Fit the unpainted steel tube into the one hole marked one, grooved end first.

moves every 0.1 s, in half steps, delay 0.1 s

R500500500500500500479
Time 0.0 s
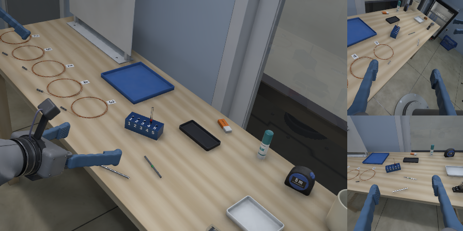C536 R475637406551542575584495446124e424617275 L404638505574557464470479407124e295543531

R507516514492500503500
R518542536479500509500
R522562555468500515500
R515572563460498518500
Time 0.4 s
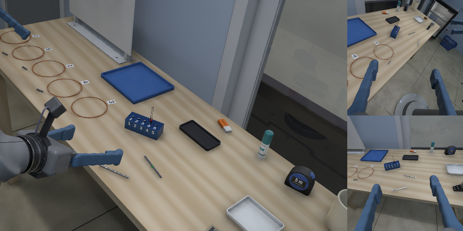C536 R477641409550548572584494446104e427619279 L404638505574557464470479407124e295543531

R509574562457498519500
R507574561455496518500
R507572561457496519500
R507572561457496519500
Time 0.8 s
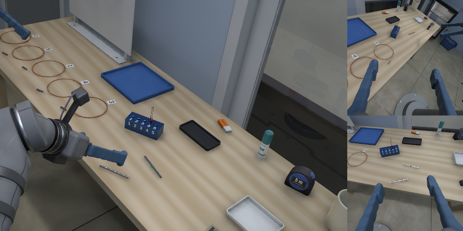C536 R479653419543568559585490449103e439627297 L404638505574557464470479407124e295543531

R505570561457496521500
R505570561457496521500
R507570561457496521500
R509570560457496519500
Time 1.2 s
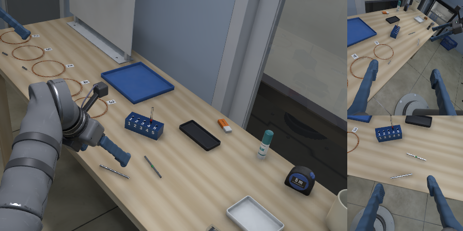C536 R480667430532586539588488454103e451627323 L404638505574557464470479407124e295543531

R508556549465498516500
R505534530
hold
hold
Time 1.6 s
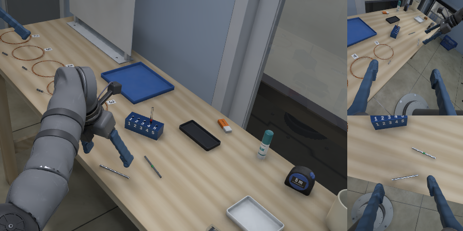C536 R481674436526593526589488457103e454626337 L404638505574557464470479407124e295543531

hold
hold
R509526510504498506500e491520507
R516550520506498511500e486532514
R522564525506498516500
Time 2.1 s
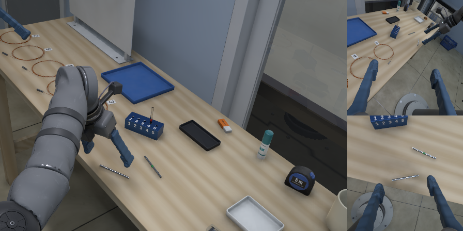C536 R481675437525593526589488457103e454626338 L404638505574557464470479407124e295543531

R520564524507498514500
R518556519508498512500
R512550514505498509500
R508540508
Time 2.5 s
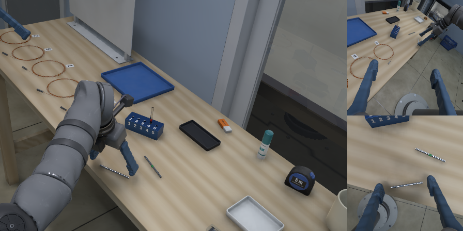C536 R484685441516594529591497458103e452632341 L404638505574557464470479407124e295543531

R503534503
hold
R500512500
hold
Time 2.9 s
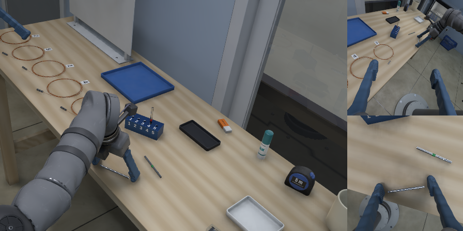C536 R485690442514594531591500458103e450634342 L404638505574557464470479407124e295543531

hold
R500506500500500500500
R501504498500498500490
R501502498500498500490
R501502498500498500490
hold
R500504500500500500494
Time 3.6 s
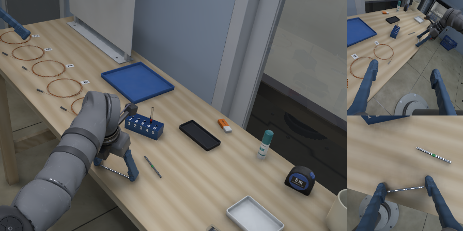C536 R486690441514594531591500459093e450634342 L404638505574557464470479407124e295543531

hold
R498504499500500500493
R498504499500500500504
hold
R498506499500500500490
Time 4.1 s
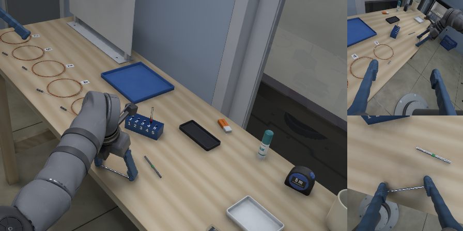C536 R486690441514594531591500459088e450634342 L404638505574557464470479407124e295543531

R498506499500500500490
R500506500500500500509
hold
hold
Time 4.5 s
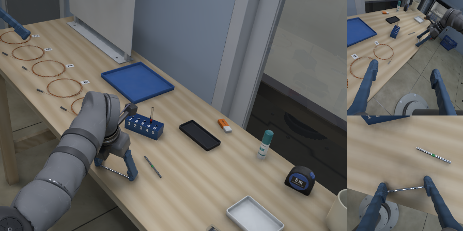C536 R486690441514594531591500459088e450634342 L404638505574557464470479407124e295543531

R500506500500500500490
R498506499500500500509
hold
R498506499500500500490
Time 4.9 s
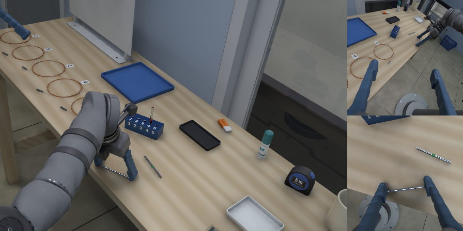C536 R486690441514594531591500459088e450634342 L404638505574557464470479407124e295543531

R500506500500500500510
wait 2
R500506500500516500500
R501506498500532500500
R503504497500542500490
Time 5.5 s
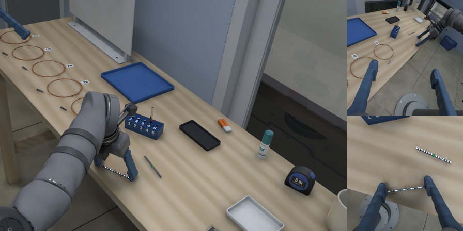C536 R485690442515594531591500458097e450634342 L404638505574557464470479407124e295543531

R503504497500548500500
R500504494499550502500
R502504494500550500500
R502504494500550500500
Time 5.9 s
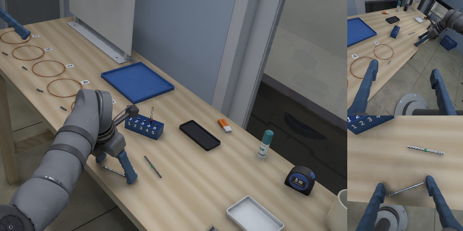C536 R486690441521594527578500437097e450634343 L404638505574557464470479407124e295543531

R500506496500552500500
R497506492499548502500
R498506495
hold
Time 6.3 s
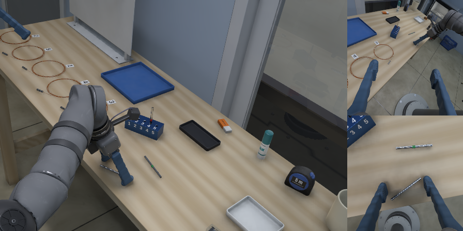C536 R486690441528594520558500419087e450635346 L404638505574557464470479407124e295543531

R497506497500508500500
hold
hold
hold
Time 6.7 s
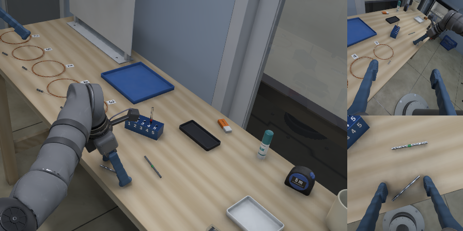C536 R486690440530594518552500415087e450635347 L404638505574557464470479407124e295543531

R500500500500500500500
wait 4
R500492500494488504516
R498484499489474511500
R498480499486464514500
R496484498483462515500
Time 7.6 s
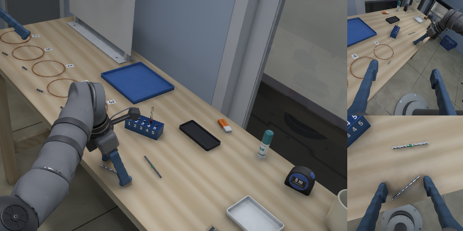C536 R486689440527595517557499418087e451634348 L404638505574557464470479407124e295543531

R496490498482460516500
R496496498482460516500
R496500498482460516500
R496504498483460515500
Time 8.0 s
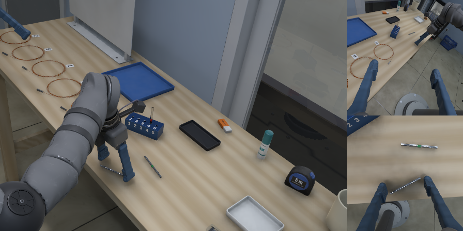C536 R486687440515598513574497433096e453629352 L404638505574557464470479407124e295543531

R496504498483462515500
R495506496483466515500
R496510498486470512500
R497514497490476509500
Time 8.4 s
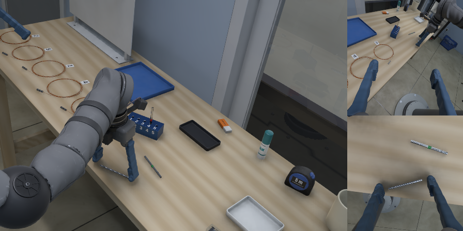C536 R485688440505600505587498450103e453626358 L404638505574557464470479407124e295543531

R496522498493484506500
R499524497
R500520500497496501500
R500512500
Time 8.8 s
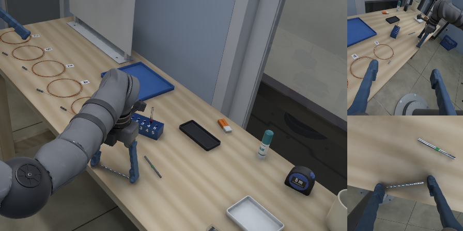C536 R485691439500600500592500460103e453626362 L404638505574557464470479407124e295543531

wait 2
R500508500500500500490
R500508500500500500490
R500508500500500500490
hold
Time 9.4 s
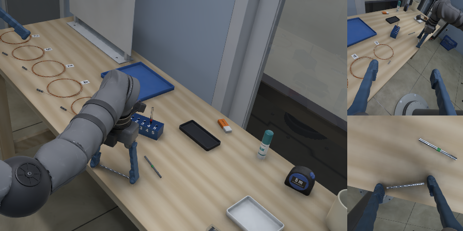C536 R485691439500600500592500461103e452626362 L404638505574557464470479407124e295543531

hold
R498510499500500500493
hold
R500510500500500500492
hold
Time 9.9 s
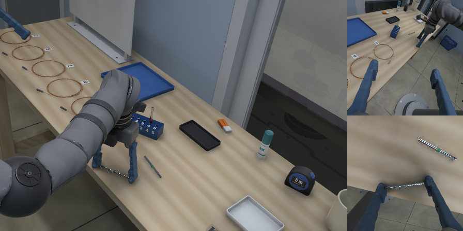C536 R485691439500600500592500461094e453626362 L404638505574557464470479407124e295543531

hold
hold
hold
R498510499500506500496
R498510499500514500509
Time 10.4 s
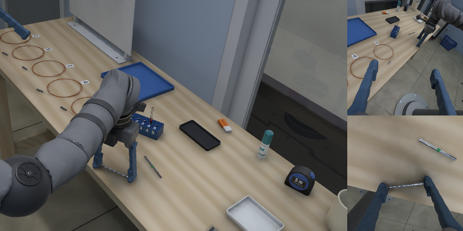C536 R485691439500600500592500461088e453626362 L404638505574557464470479407124e295543531

R498508499500528500500
R499508497500540500500
R499508497500546500500
R497508497500550500500
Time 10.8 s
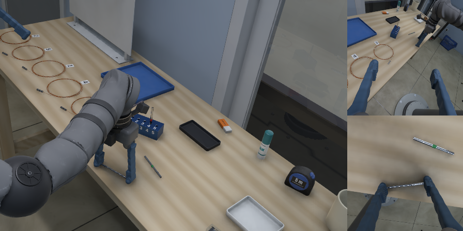C536 R485691439500600500586500448088e453626362 L404638505574557464470479407124e295543531

R497508497500550500500
R497508497500550500500
R496508498500550500500
R497510497500550500500
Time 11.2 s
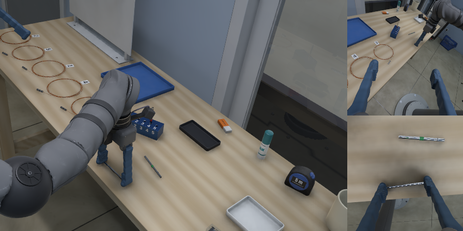C536 R484691439500600500568500427088e453626362 L404638505574557464470479407124e295544531

R495508496500550500500
R495510496498550499500
R495508496500550500500
R495508496500552500500
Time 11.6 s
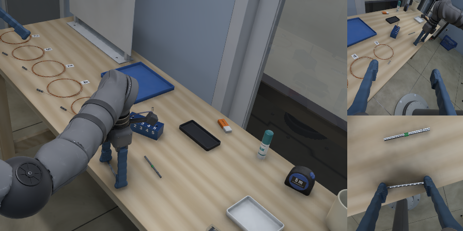C536 R484691439500600500546500411088e453625361 L404638505574557464470479407124e295544531

R495508496500552500500
R497508497500552500500
R497508497500550500500
R495508496500550500500
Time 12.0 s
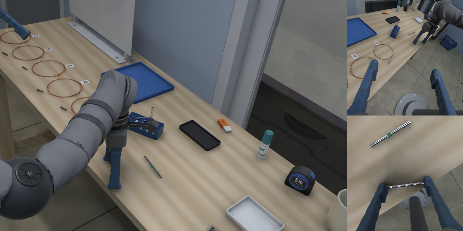C536 R483691438500600500516500401088e454625360 L404638505574557464470479407124e295544531

R493508495500550500500
R493508495500550500500
R494508493500550500500
R494508493499550502500
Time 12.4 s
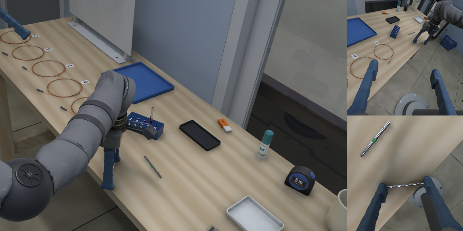C536 R483691437500600500492500400088e454624359 L404638505574557464470479407124e295544531

R492508492500550500500
R495508491497550501500
R495508491496550500500
R496508490497550501500
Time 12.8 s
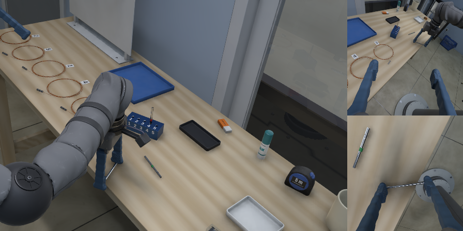C536 R481691437500600502466502406088e454624357 L404638505574557464470479407124e295544531

R496508490497550501500
R496508488497550501500
R493506491497550503500
R494506489497548503500
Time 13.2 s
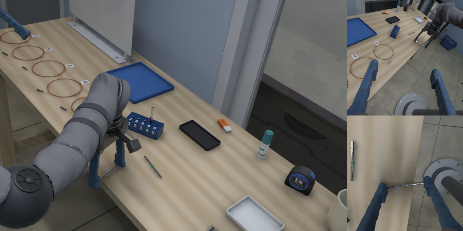C536 R480691436501600502441502419088e455624355 L404638505574557464470479407124e295544531

R495506491497534503500
R498508495497520503500
R500506496
hold
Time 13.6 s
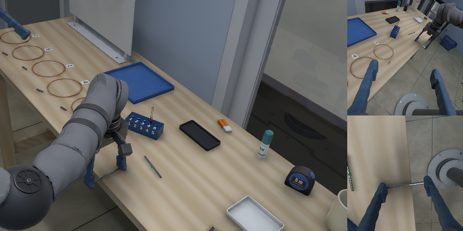C536 R479691435501600501428502431088e455623354 L404638505574557464470479407124e295544531

hold
hold
R500508496497500501515
hold
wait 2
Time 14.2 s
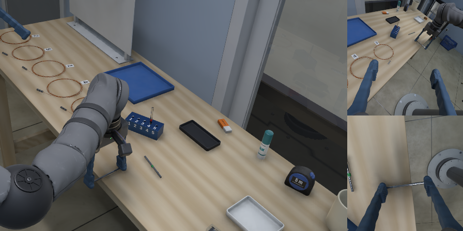C536 R479691435501600501428502431088e455623354 L404638505574557464470479407124e295544531

hold
R502504501
R502494501
R502476501497498501500
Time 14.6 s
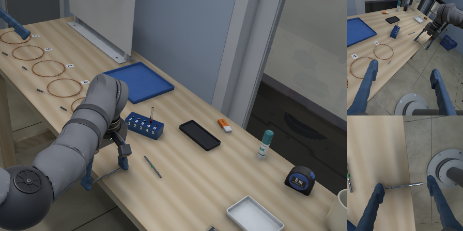C536 R479691435501600501427501431103e455623354 L404638505574557464470479407124e295544531

R500462500502494496500
R498458499504486491500
R497468497508478486460
R495482496510472480460
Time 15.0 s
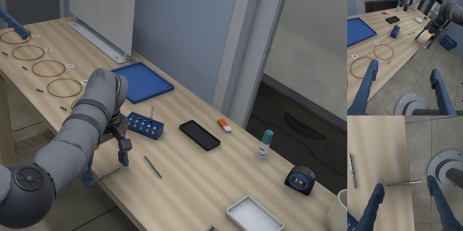C536 R479687435503600502430503429103e456621353 L404638505574557464470479407124e295544531

R494492493512468477460
R492500492513464473460
R492502494513462473460
R492504494513460473460
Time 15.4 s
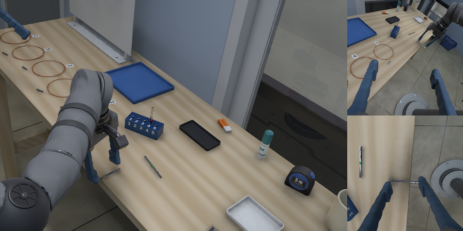C536 R478685434514599509444516419063e456623345 L404638505574557463470479407124e295544531

R492504494512460470460
R492504494512462470479
R490504492511462468500
R492502492509464467500
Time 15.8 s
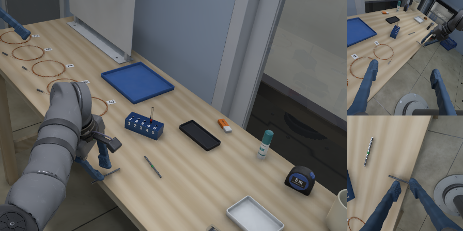C536 R477686433526594521467529410021e453628336 L404638505574557463470479407124e295544531

R490504492506464466500
R492504494505466463500
R492504494505466463500
R490504494505468463500
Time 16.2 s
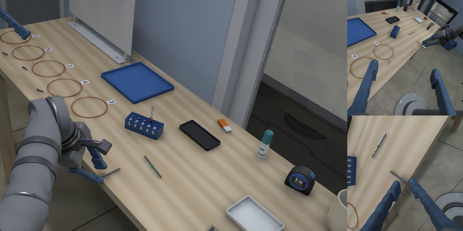C536 R476686431538587531492537407021e450631327 L404638505574557463470479407124e295544531

R490502492503468462500
R490502492504468460500
R490502494502468460500
R490502492500470459500
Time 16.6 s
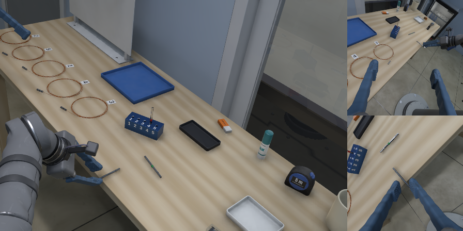C536 R474687430549577541517538409021e447633320 L404638505574557463470479407124e295544531

R490502494498472458500
R490504492498474458500
R490502492497476455500
R490502492497478455500
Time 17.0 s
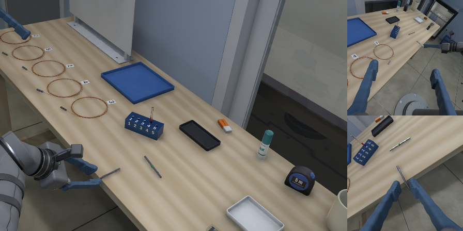C536 R473687429559564550540531414021e443635314 L404638505574557463470479407124e295544531

R490500494495478455500
R490502494495478455500
R490502492495478455500
R489502491495478455500
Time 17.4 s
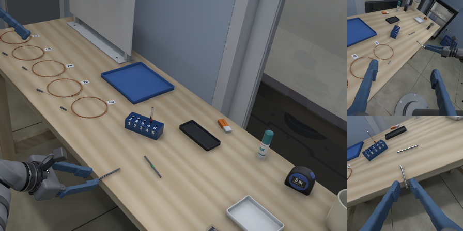C536 R471687428566549556556516419021e440638310 L404638505574557463470479407124e295544531

R490502494497482462500
hold
hold
R500498500500498496500
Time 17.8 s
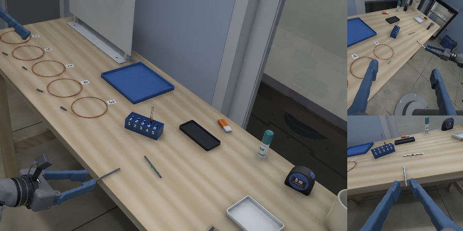C536 R470688426569536562566501425021e437639307 L404638505574557464470479407124e295544531

R500498500
R500498500501500498500
R500500500
hold
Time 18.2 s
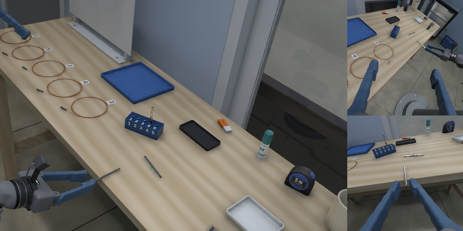C536 R470687426570535563567500426021e437639307 L404638505574557464470479407124e295544531

hold
R508506506
R515510511
R520514515500498500500
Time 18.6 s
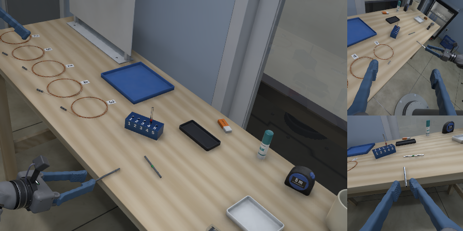C536 R470688427570534563567500426021e437640307 L404638505574557464470479407124e295544531

R521516517
R521516517
R522516516500498500500
R515510511
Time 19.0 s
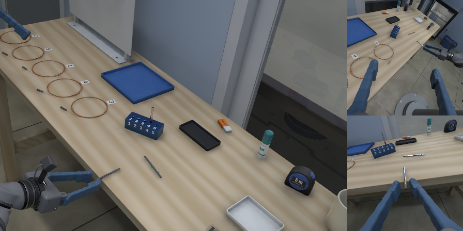C536 R473690429569534563568500426021e438640310 L404638505574557464470479407124e295543531

R508506506
hold
R502500501500500500479
hold
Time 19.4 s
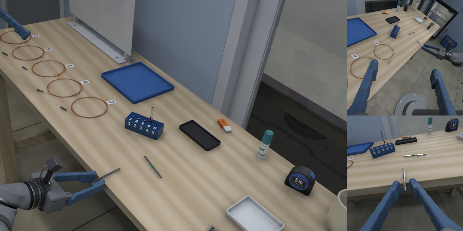C536 R475692431569534564568500427021e439640311 L404638505574557464470479407124e295543531

R500500500
hold
hold
hold
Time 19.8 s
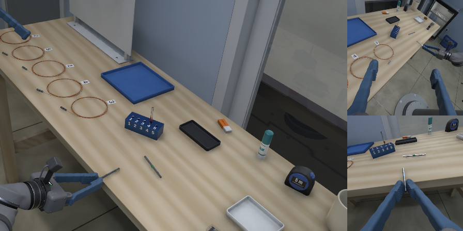C536 R475691431569534564568500427005e439640311 L404638505574557464470479407124e295543531

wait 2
R499480502
R501460503
R508444508
R512444512
